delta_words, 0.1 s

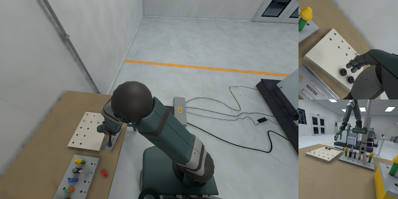R -287 742 259, 4 99 12, -96 0 27, 88, tips 15 -5 124, 24 98 126, 6 98 126. Base. Head 0 54. Camera 898, 0 81 59, 100 0 0

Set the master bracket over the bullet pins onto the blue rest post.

R right 1 down 30 away 4 tipaway 0 open 1t500500500i500499500m500500500 B500500500
